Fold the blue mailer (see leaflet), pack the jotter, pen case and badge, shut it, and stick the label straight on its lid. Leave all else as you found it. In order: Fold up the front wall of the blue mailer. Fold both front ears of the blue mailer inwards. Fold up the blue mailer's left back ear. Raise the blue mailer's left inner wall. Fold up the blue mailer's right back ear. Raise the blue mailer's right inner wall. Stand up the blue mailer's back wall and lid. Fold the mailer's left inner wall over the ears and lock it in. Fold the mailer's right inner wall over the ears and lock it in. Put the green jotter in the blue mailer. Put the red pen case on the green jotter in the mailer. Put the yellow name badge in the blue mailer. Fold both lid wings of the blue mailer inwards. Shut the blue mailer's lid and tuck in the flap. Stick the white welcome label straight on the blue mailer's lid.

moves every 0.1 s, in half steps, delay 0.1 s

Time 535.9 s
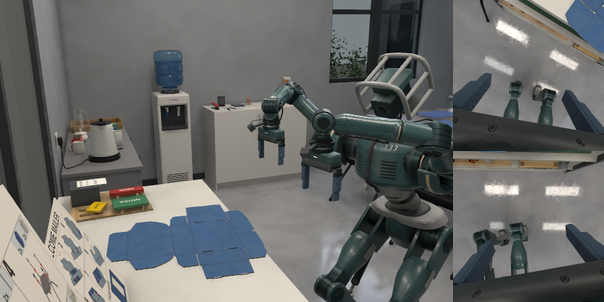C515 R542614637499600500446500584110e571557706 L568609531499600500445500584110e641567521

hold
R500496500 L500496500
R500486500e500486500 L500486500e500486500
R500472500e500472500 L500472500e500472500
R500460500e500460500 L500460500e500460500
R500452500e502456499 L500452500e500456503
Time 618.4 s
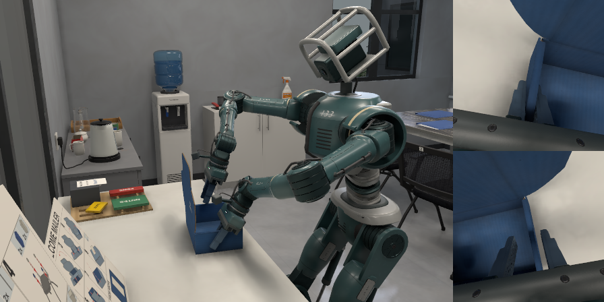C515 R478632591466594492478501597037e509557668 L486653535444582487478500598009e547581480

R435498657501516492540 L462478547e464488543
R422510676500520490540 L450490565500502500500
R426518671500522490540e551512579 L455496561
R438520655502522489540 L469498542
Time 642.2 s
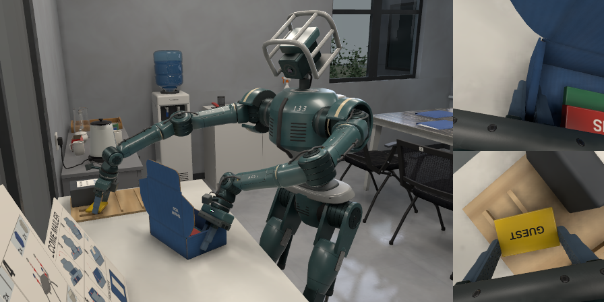C515 R374651615466594503508499600085e454579652 L478652532456582463436500577009e560582511

R513454493e493458525
R542444483e492440547
R573454472500494500500e493440559 Le502500499
R592468464500458500500e500450576
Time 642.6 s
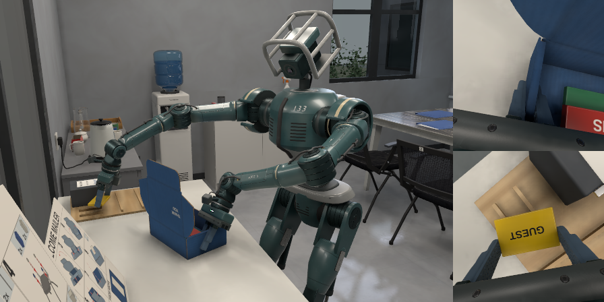C515 R382642612466594503507499600085e452568660 L478653532456582463436500577009e560583511

R600476461499420498500e504464581
R603482461499396498500
R603484458499390498500
R602484457499390498500
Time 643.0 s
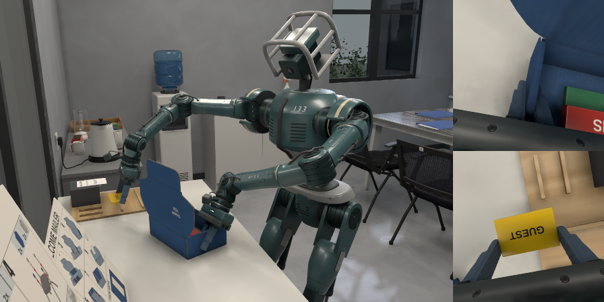C515 R403638604471594482445499584085e454564676 L478652532456582463436500577009e560583511

R602482457499390498500e507498534
R601484460499390498500e505496521
R602482457499390498500
R603484458499390498500
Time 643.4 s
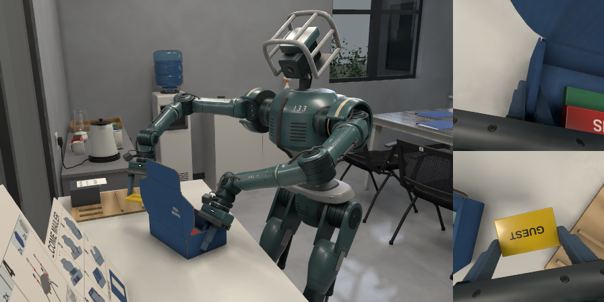C515 R424635595493594467402499520085e455564681 L478652532456582463436501577009e560582511

R600484458499392498500
R603486458499390498500e492506461
R599486456499398498500e492496447
R590490443499432498500
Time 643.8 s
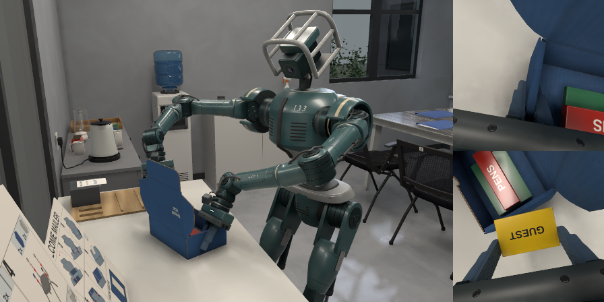C515 R445632587518594471415500447085e453564673 L478652532456582463436500577009e560582511

R576496428499470498500
R562506414
R545520409
R528552429e505520428
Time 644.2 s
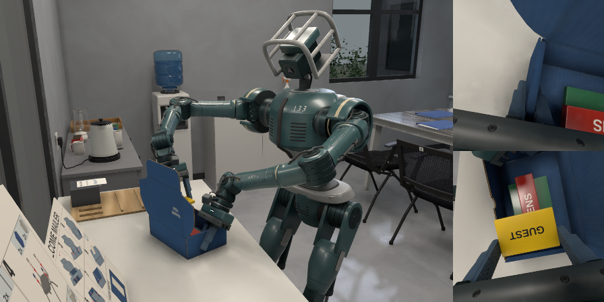C515 R458633570522594474423501436085e453566657 L478652532456582463436500577009e560582511

R517580458
R506574484
R500550497
R498526501
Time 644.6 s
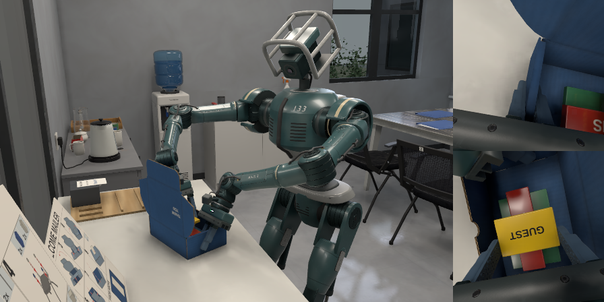C515 R460646564522594474423500437085e453572650 L478652532456582463436500577009e560582511

R500516500
R500506500
R500502500
hold
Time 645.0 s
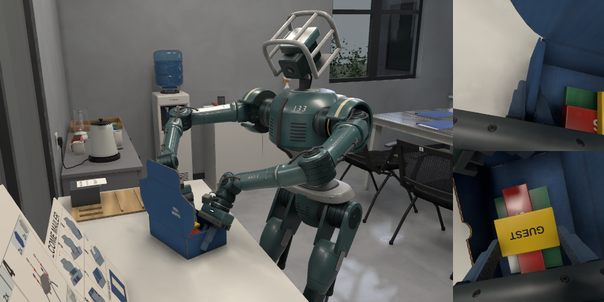C515 R460649564522594474423500437085e454573650 L478652532456582463436500577009e560582511

hold
R500500500500500500510
hold
hold
hold
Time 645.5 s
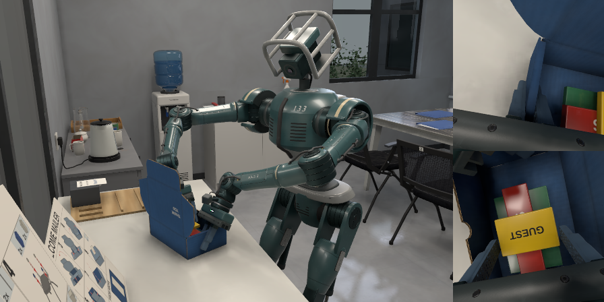C515 R460649564522594474423500437095e454573650 L478652532456582463436500577009e560582511

R500484500
R500458500
R491426509496500498500e494462526 L500498500500500500517
R479402522490500490500e494462553
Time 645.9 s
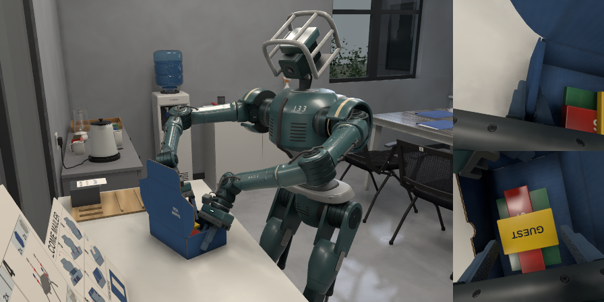C515 R460643564522594473423500437095e453570652 L478652532456582463436500577009e560582511

R461402545486500483460e495476575 L507486507
R440422567483500483460e499492592 L520464518500504500500
R427440584482500481460e503504594 L534434520502528503519
R422442590482500481460 L546404513505566507500
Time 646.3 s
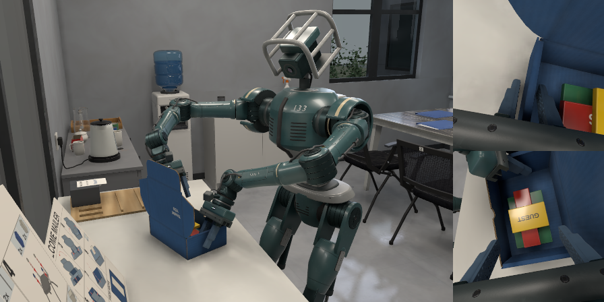C515 R451625575531588464423501437081e453567669 L481647534454582465439500579030e564578508

R433450575486500483468 L545402497504584509500e621416438
R447464553489502488500e503502528 L532424480504574509500e607424460
R456474534490500490500 L516446467505558507500
R458478530491500491500 L512454462503550505500
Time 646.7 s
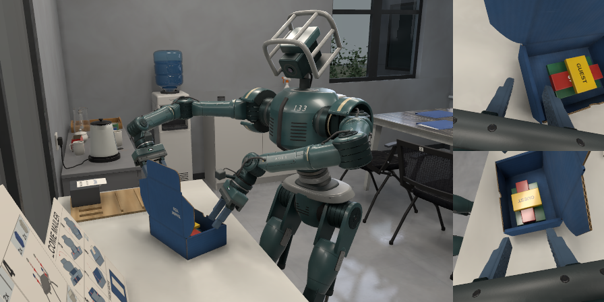C515 R438616589540580455423503437045e454567679 L489630533439579495485495599045e585564499

R459478522494500492500 L511452460502550506500
R465486496494500492500 L511452460502548506500
R468496469494500492500 L508454460502546506500
R467500454494502492500 L508456463502548506500e531530495
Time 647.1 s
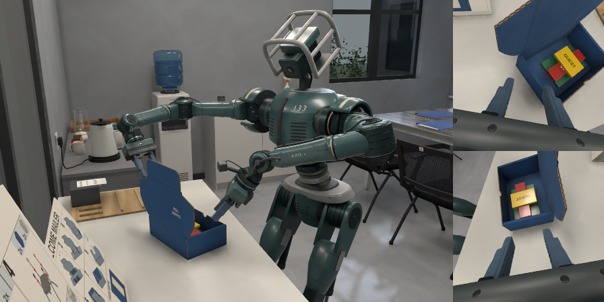C515 R430612591545574451423505436045e453569674 L491620525438577517520494598045e596560498

R467498454494502495500e494506433 L510456466502548506500e519550496
R471498459495500496500e498502435 L501464467503550505500e493556497
R476498466 L477478467505552507500
R480504472 L458492469503554508500
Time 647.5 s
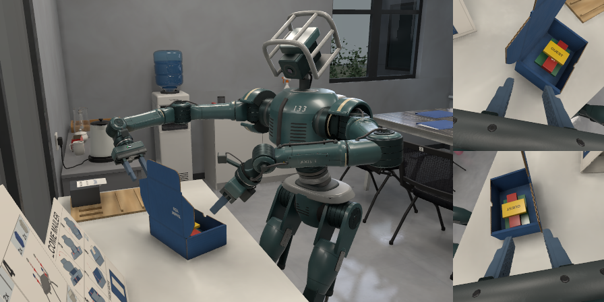C515 R424611582548571448423505436045e452570661 L492612517445574539552493585045e594570497

R483504476 L448494468503554508500
R489502481 L449498473502542506500
R495500489 L448508478
L457512484498504501500
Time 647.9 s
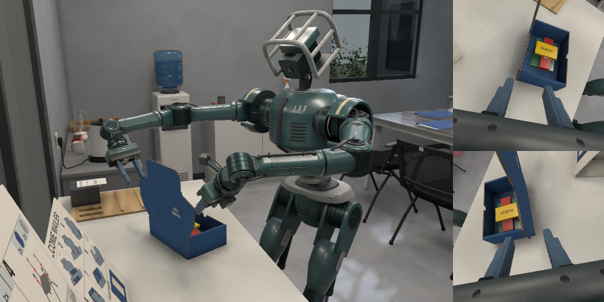C515 R421612577548571448423505436045e453571653 L481611511458570558577494563045e574574503

L477508492
hold
hold
hold
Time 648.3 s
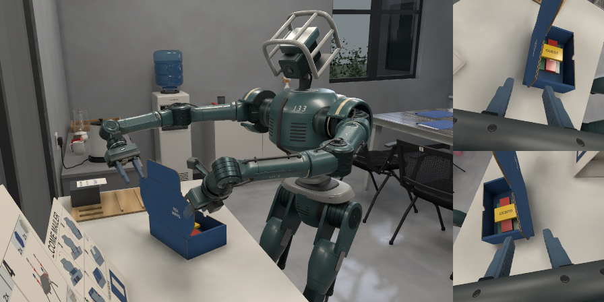C515 R421612577548571448423505436045e453570653 L477613510458570557577494563045e570574504

hold
hold
L499498498
hold
hold
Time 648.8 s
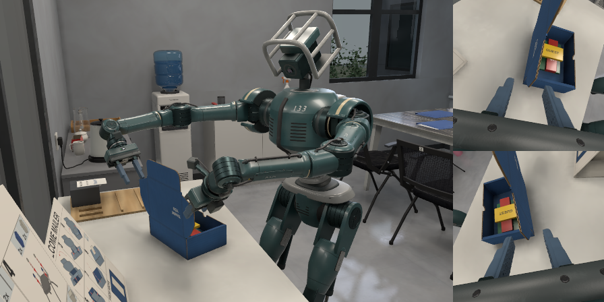C515 R421611577548571448423505436045e453570653 L477612509458571557577495564045e570574504

hold
R508508497498502501479 L496508508498500501479
R515518494495502503500 L491518519496502505500
R523528491495502506500 L485530530495502506500
R528532487493502507468 L481532536493502507469e503508500
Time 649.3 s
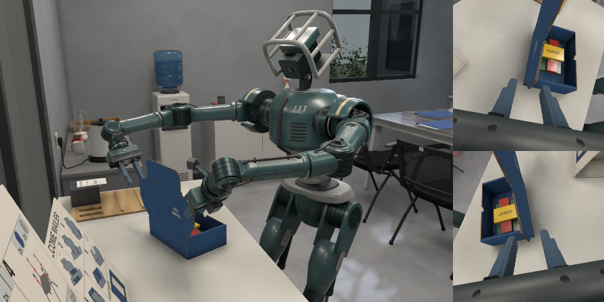C515 R423614577546571446422502437027e453572658 L476615512457571556578497563027e571576504

R528528487495502506500 L485530530495502506500
R520520493496502505500 L491520521496500505500
R510510497498504504500 L497510512498496504500
R509508499500510500500 L499508508500492503500
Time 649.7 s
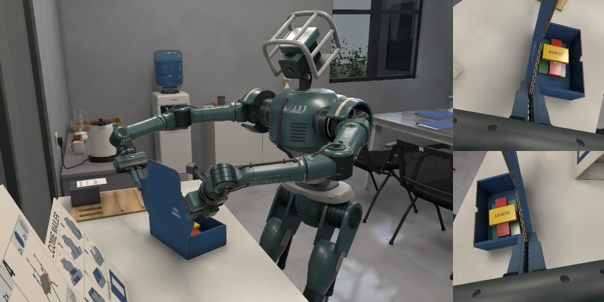C515 R427618575541571443421497439002e453574664 L473619517454571554578503563003e572577504

R512508499502524499500e503488545 L501508512500476500500
R516508501502538499500 L503508515502460499500
R520508503502548499500 L507508520502452499500e552474480
R520508500502552499500 L505508521502448499500e543462484
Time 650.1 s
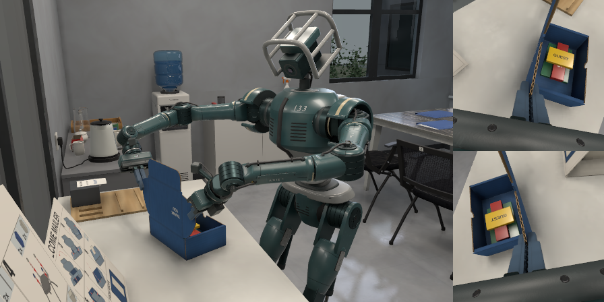C515 R429618576529570435410496456002e454571676 L475619518443570543563504577002e581574500

R520508500502554499500e511474556 L505510521502446499500e531450488
R520510498502552499500e511466539 L503510522502448499500e510442497
R518510497502546499500e506462523 L502510520502454499500e501450502
R515510494502542499500 L501510522502460499500e492480503
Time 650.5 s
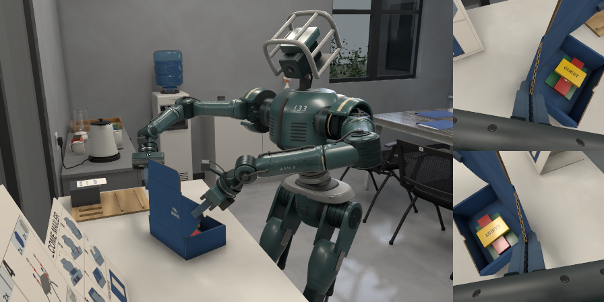C515 R433619577503569428400497493002e456565686 L476619522430569519530503595002e586563499

R514510495502540499500 L500510520503462498500e491512501
R515510494500540497500e500480493 L500510520503462498500e489534498
R515510494502542496500e497502492 L498510518503460498500e485548503
R514510492502548496500e493528487 L495510521503454498500e471558508
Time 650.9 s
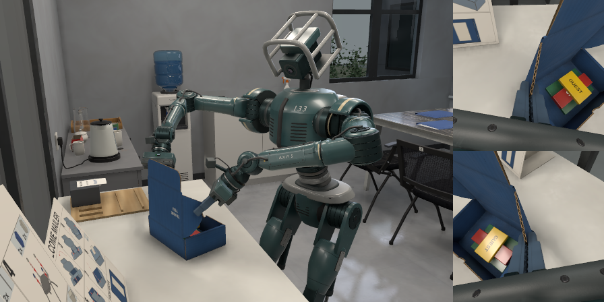C515 R436619577482568429402497521002e456561687 L477619525427568499501503600002e585568499

R513510491500552497500e490546475 L492510520504448499500
R512510489500556497500 L492510520504446499500
R511510487500560497500 L490510520503442500500
R511510485500566497500 L488510521503436500500
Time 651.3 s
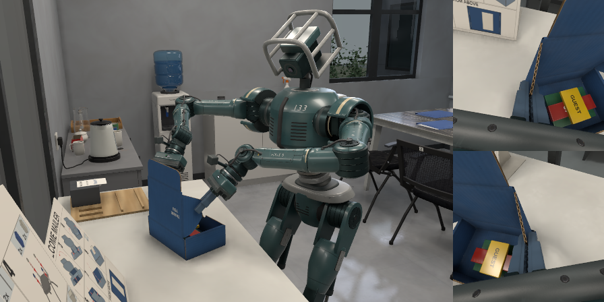C515 R440619575458568439417499556002e454568680 L476619528432568473464502593002e573576503

R513512488494564502500 L491514521500438507500
R515518497487552512500 L499520523493450517500
R516524508477534523500 L510526520484468526500e464534528
R516528516474518529500 L517530517479486532500e484536519
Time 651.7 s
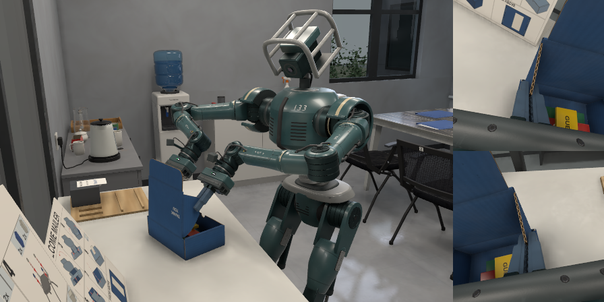C515 R444620573434560454444501583002e453575667 L475621533441559445431499572002e560582512

R514530517473508534500 L522534514474496536500e498540511
R514532517471504538500 L523536511472498537500e498544514
R514530517472504537500 L520534510474498536500e494544519
R510526515476504532500 L516532508478498531500e493544522
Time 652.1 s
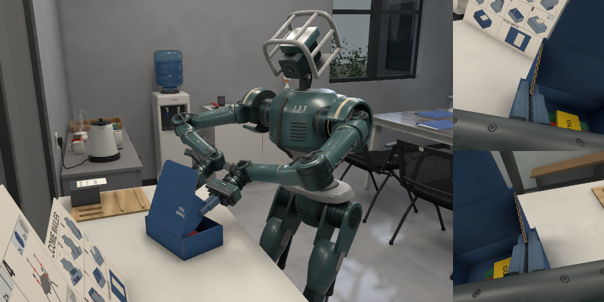C515 R448626576421529447446506584002e455587666 L479626537430529435431495572003e558590515

R507520510481502526500 L512524503483498524500e496534518
R504516509486498522500 L513520501484502519500e498522511
R499512508496492518500 L510514497488502511516
R494504509506486515500 L508508494
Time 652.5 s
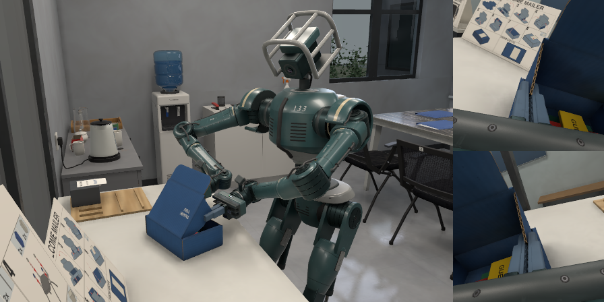C515 R450630578418508443443506582002e456593665 L481631538426508434433494574003e558595517

R493500507510486510500 L513502501500500503500
L525498514
L539498531
L547496542500498500500e516538508
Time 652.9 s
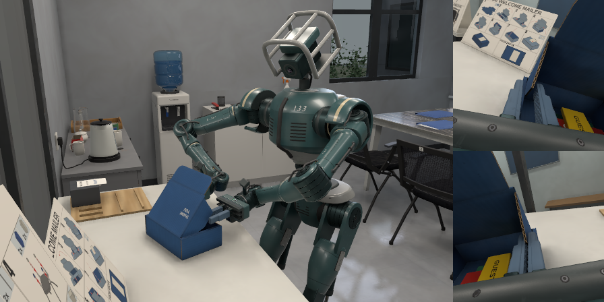C515 R449631579423507437437499578002e456590669 L485631540425507434434494574019e559597517

L549488527e536546499
L542478487e560532477
L537462444496510488500e582478439
L538444419492528464500e613406404
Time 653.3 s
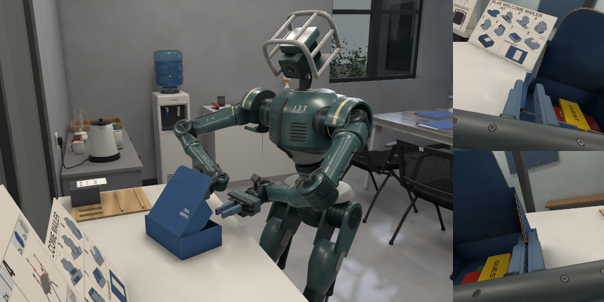C515 R449631579422507437437499578002e456591669 L496627540424509435435497576019e570601512

L528432426489540447500e626372408
L503428453490544441500e612390440
L479432478488544442500e574410469
L469434488489544444540e536396484
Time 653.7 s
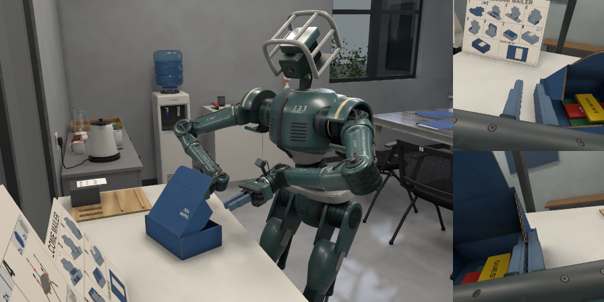C515 R449631579422507437437499578002e456590669 L498614529417533454459521589019e592578498

Re500502500 L463436492489544444540e508384494
L462440498489542444540
L457440501489542444540e466406514
L445460520489546437540e427430525
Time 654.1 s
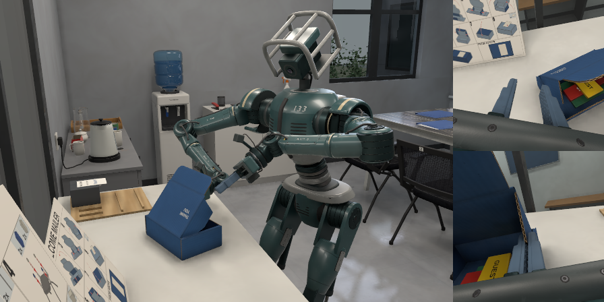C515 R449631579422507437437499578002e456591669 L490601528426562474499537593045e590556499

L430484543489552429540e379448544
L424500559488556428540
L433506558488550435533
L443510551488544442500
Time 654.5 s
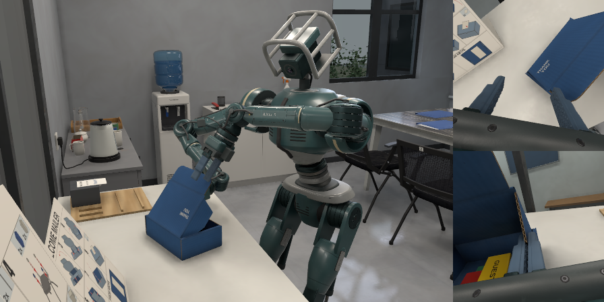C515 R449631579422507437437499578002e456591669 L476597536457590490549532581081e563547511

L447512546490540448500
L448510544494532460500
L452508539495520476500
L469506522497508490500
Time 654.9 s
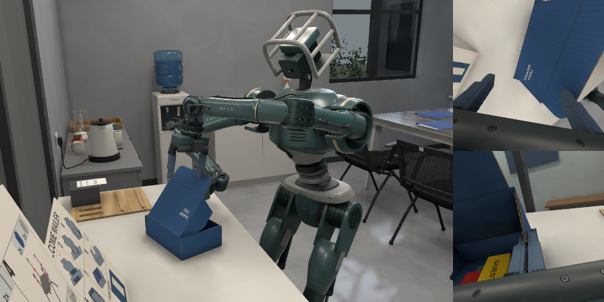C515 R449631579422507437437499578002e456591669 L465599546487599492576515564101e542549530

hold
L499500498498500501500
hold
hold
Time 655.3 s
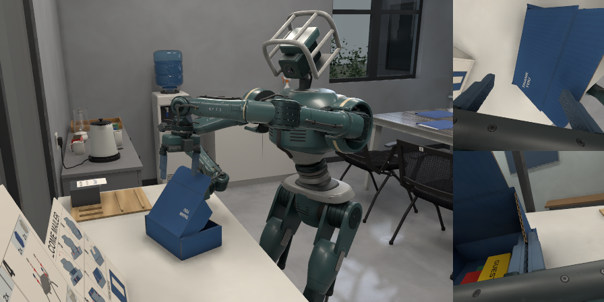C515 R449631579422507437437499578002e456591669 L462600548489599491578514562101e540550533

L503510508504500495500
L508522514507500490500
L517534520511500487500
L523538518511500487500
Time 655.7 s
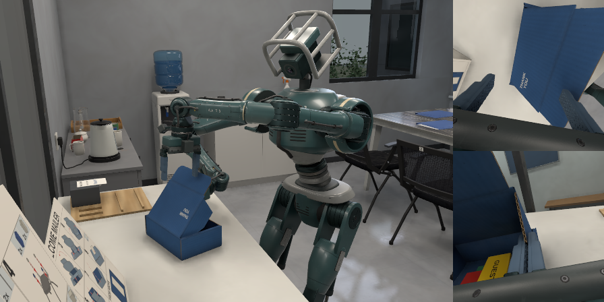C515 R449631579422507437437499578002e456591669 L463602550494600495578508562101e539552533

L524544517511500487500e498520494
L522550517511500487500e498520497
L518554514509500489500e494528499
L513554511509500489500
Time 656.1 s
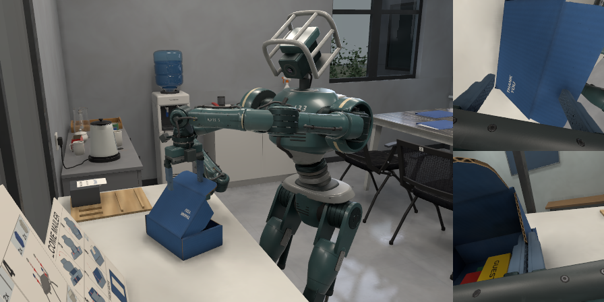C515 R449631579423506437437499577002e456591669 L468611553502600503578497563100e539557533

L507552507507502490500
L504548502504502492489
L500542500503500493500
L494536495502500496480
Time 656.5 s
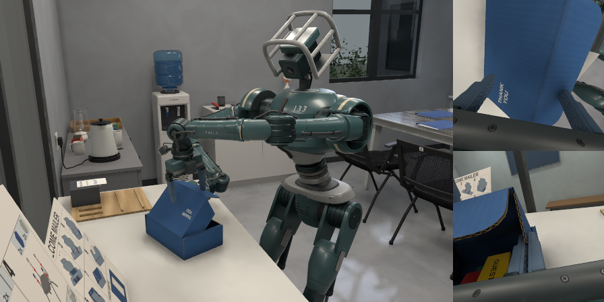C515 R449631579423506437437499577002e456591669 L469620554510599508578487562100e537563535

L493528493502500496500
R498496501500502500516 L493524493502500496474
R497498502 L493514493500500497500
R497498502 L494508495500500500477
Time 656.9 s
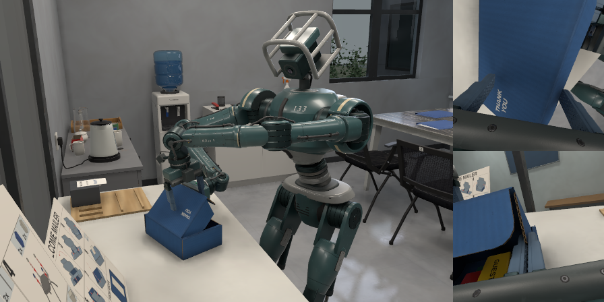C515 R449630580422507438437498578008e456591669 L468624553514598511577482561091e534566538

R498502504
R503502505 L499504498498500501500
R525500521
R548498540 L500504500498500501497
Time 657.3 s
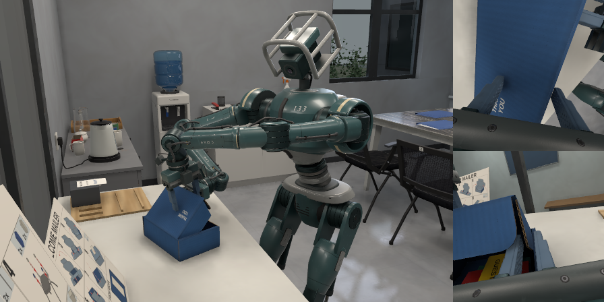C515 R449630580422506438437499578018e456591670 L467625553513599511577483561074e534566538

R559492549e506510518 L500508500496500505500
R558488547 L502512499493500510494
R554486545e510518527 L504518502487500517500
R546486543e519528543 L508524504481500521495
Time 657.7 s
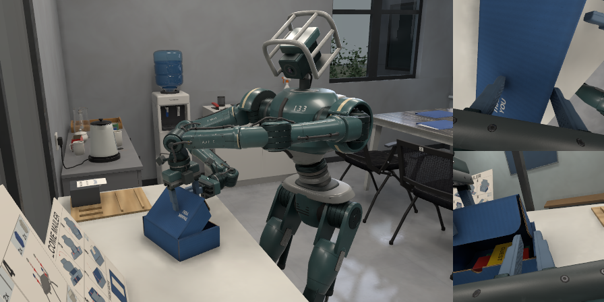C515 R461629590422507437437499578018e458594675 L467626553508599507578490562069e537565534

R507490541 L509528506479500525500
R464494543502500503500 L512532506478500528500
R426498551517496507500 L512536506478500531500e520484473
R405498560537494510514 L510536507478500528500
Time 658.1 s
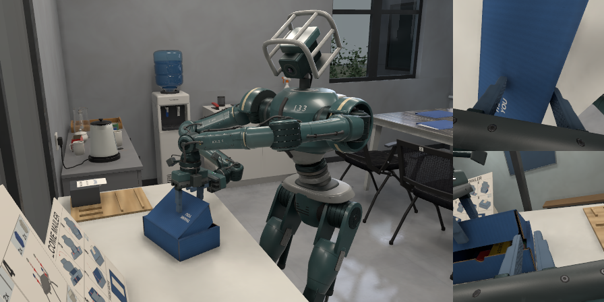C515 R460627599422507437437497578018e460589689 L469631554489599491577514562066e542562527

R397498569553492516500 L509532506480502524500
R396498572562492517500 L509528506488502514503
R396500572564492518500 L513514508515500480500
R395498570564492518500 L518500512540500449513
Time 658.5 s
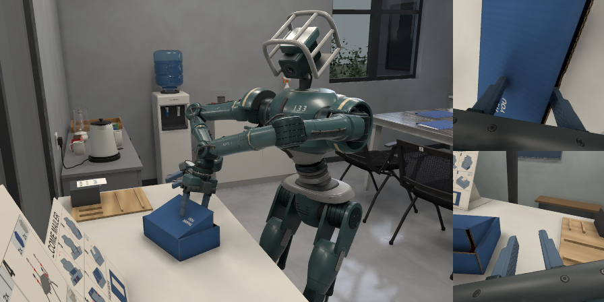C515 R439626613424522439436461566032e470574712 L471637555475595480574532559070e542562526

R397500569564490518500 L517504513538500453500
R397500569564490518500 L513516511518502477508
R398498570564490518500 L510524510507500493500
R398498570564490518500 L505524504503500498500
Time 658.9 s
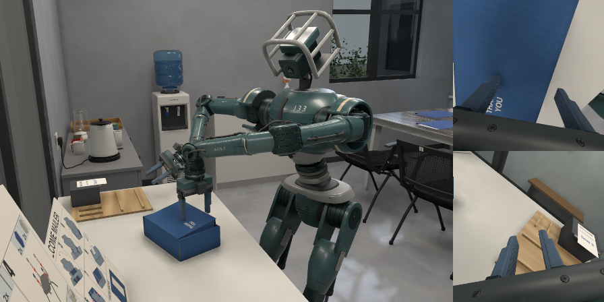C515 R417626628423538448440429537032e479570721 L474638557499600499578501562088e541568528

R397500569566492520500 L501522502
R395500570564492518500
R398500568558492515500 L500486500
R401500568545494512500e490500490 L498458494506500501462e507474490
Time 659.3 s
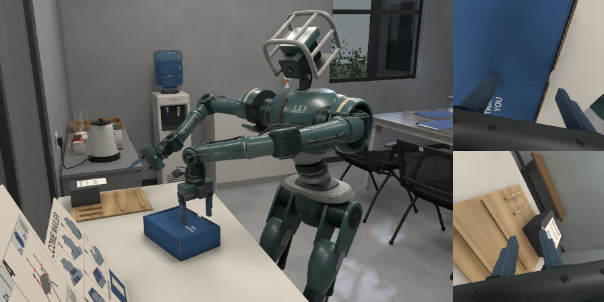C515 R396626643421548463449414498032e477570720 L474640558499600500578501562088e541569528

R420500557527496507500e486502488 L488426479510500507500e518462480
R446498538e491498491 L479408461512500513500e526462474
R472498520 L471404449513500515500e529466472
L469412446513500515500
